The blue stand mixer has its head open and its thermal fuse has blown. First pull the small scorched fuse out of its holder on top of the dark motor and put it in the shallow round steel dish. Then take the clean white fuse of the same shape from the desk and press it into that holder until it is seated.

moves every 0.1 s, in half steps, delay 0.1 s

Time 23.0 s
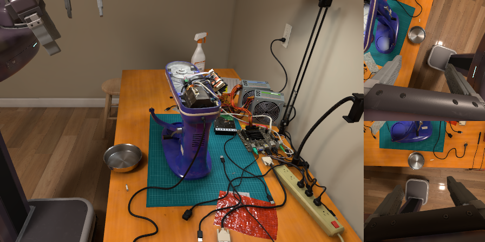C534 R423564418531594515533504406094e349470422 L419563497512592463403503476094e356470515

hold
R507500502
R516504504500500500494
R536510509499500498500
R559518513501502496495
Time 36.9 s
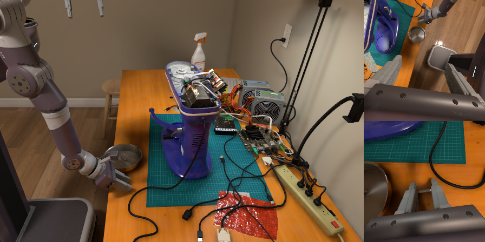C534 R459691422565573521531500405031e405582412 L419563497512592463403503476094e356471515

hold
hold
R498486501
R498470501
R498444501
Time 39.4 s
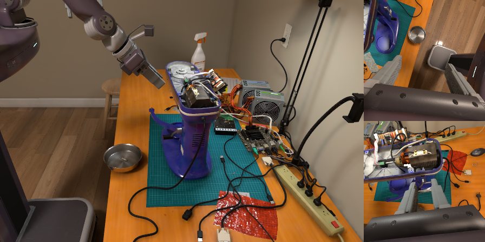C534 R493596438564576516524500403031e409501424 L419563497512592463403503476094e356471515

R585498523
R565500518500504500500
R542500510
R527500507
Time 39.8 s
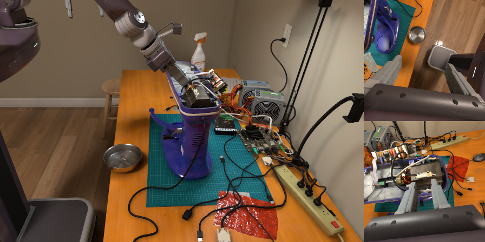C534 R508596442563576513521500402031e421504428 L420563497512592463403503476094e356471515

R520500507
R520502507
R522502505501500502500
R518502504e511516503 Le504500501
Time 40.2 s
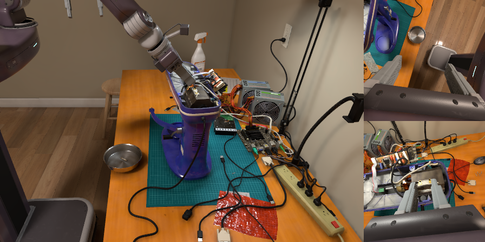C534 R512597443564576513521500402031e424506429 L419563497512592463403503476094e357469515

R511498501
hold
R498490499
hold
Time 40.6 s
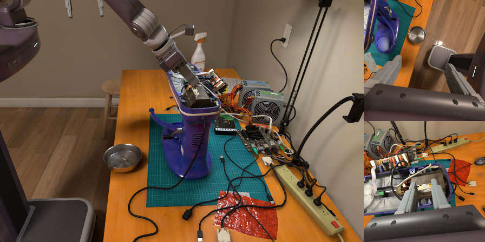C534 R514597444564576514521500402031e424508429 L419563497512592463403503476094e356471515

hold
R504506501
R511512501
R515514502
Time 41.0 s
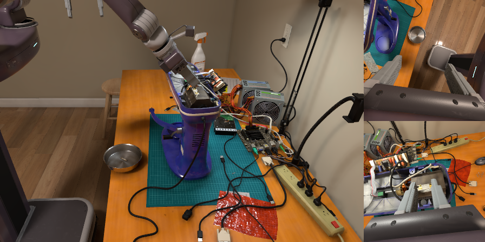C534 R516599444564576514521500402031e426510429 L419563497512592463403503476094e356471515

R513516503
R509516502
R502518501
R501518502
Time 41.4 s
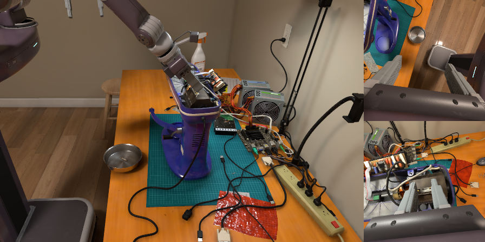C534 R518603445564576514521500402031e428514429 L419563497512592463403503476094e356471515

R498522501499500498500
R498530501 L500500500
R498538501
hold
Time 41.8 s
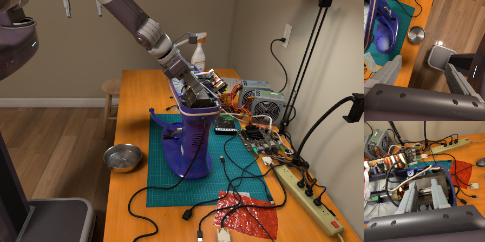C534 R518603445565575513520500402031e428516429 L418562497512592463403503476094e357470515

R498536499
hold
hold
hold
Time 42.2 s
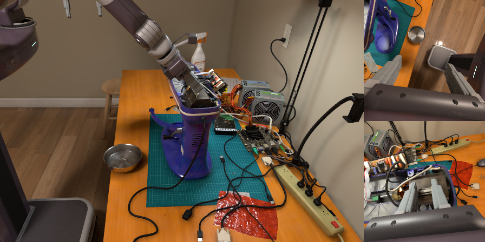C534 R518603445565574514520500402031e428516429 L418563497512592463403503476094e357471515

R498528499
R498520499499500504510
R498518499499500504509
hold
hold
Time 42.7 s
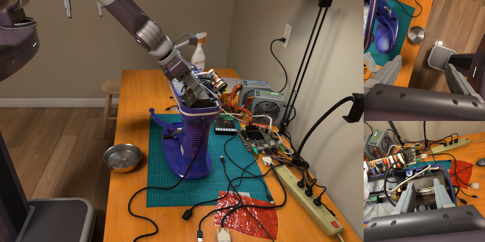C534 R518603444565575514520501402040e428515429 L419563496512592463403503476094e356471515

R495512503
R497502503
R495486503
R492458502
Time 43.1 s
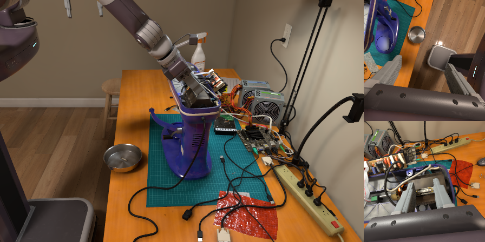C534 R518603444564575514520500402039e428514429 L419563497512592463403503476094e356471515

R485430500498500501512
R467434494
R454450491499500498500
R450462490501500496513e459458492 Le504498501
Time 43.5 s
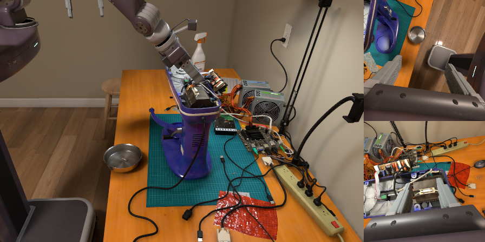C534 R514591444565575514521500402052e421503428 L419563497512592463403503476094e356471515

R443466486503500495500
R431468483501500496500
R426466484501500496508
R428470486501500496500
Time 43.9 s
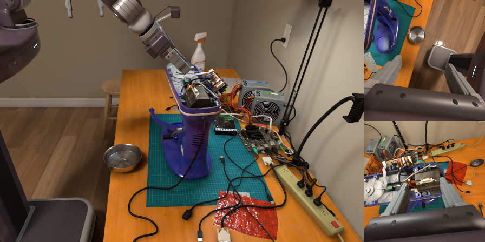C534 R500582441568572514520500402073e406497426 L420563497512592463403502476094e356470515

R441474487
R460484490500500500500
R478492493500500500500
R489498497
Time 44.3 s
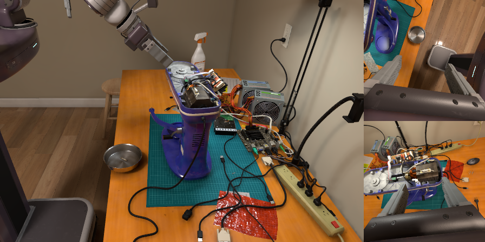C534 R491578439569571515521500402073e396495424 L419563497512592463403503476094e357470515

R496498499500500500503
hold
hold
hold
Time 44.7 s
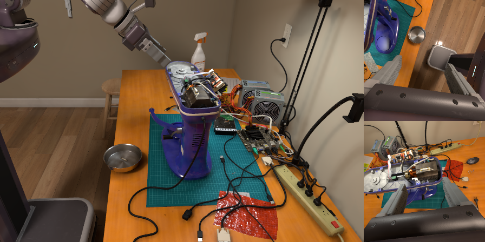C534 R491578439569571515520500402076e396495424 L419563497512592463403502476094e357470515

hold
hold
hold
hold
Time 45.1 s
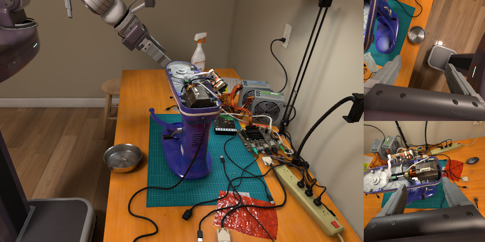C534 R491578439569571515521500402076e396495424 L419563497512592463403503476094e357470515

hold
hold
hold
hold
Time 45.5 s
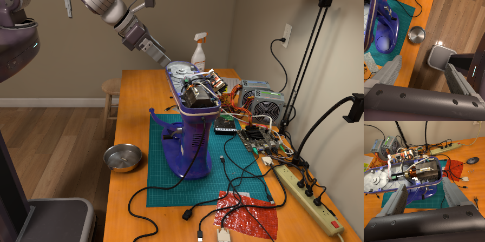C534 R491578439569571515521500402076e396495424 L419563497512592463403503476094e357470515

done
